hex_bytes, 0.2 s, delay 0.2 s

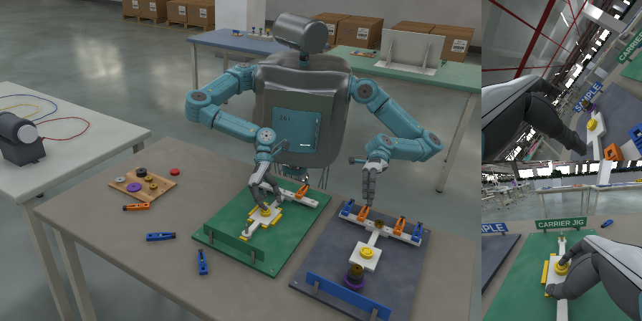R 111 697 913, 46 73 -51, -79 7 -61, 28, tips 15 16 124, 16 74 124, 6 44 74. L 383 616 834, -13 71 -70, 39 68 62, 96, tips 15 12 123, 21 -106 124, 4 -106 125. Base. Camera 748, 1 51 86, 100 -2 0

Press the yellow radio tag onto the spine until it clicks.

8837EA76E7D28277D3AAA8008008007F580F805800800800800800800800800800000800800800800800800800800800800800800
